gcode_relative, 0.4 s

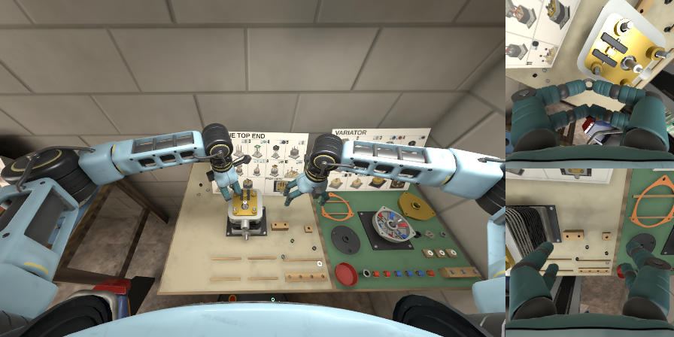R 403 -173 1019, 0 0 -100, 1 -100 0, 100, tips 19 -58 131, 19 58 131, -19 58 131, -19 -58 131. L 430 84 1028, 0 0 -100, -87 -50 0, 6, tips 19 10 109, 19 -12 109, -19 -7 107, -19 6 107. Base. Head 0 52. Camera 130 -1 1527, 62 0 -79, 0 -100 0

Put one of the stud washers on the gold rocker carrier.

T1 G91 G1 X0.0 Y-0.4 Z-0.1 A0.0 B0.0 C0.0 S100.4
T2 G91 G1 X-1.6 Y-2.3 Z-12.1 A0.0 B0.0 C0.0 S0.0
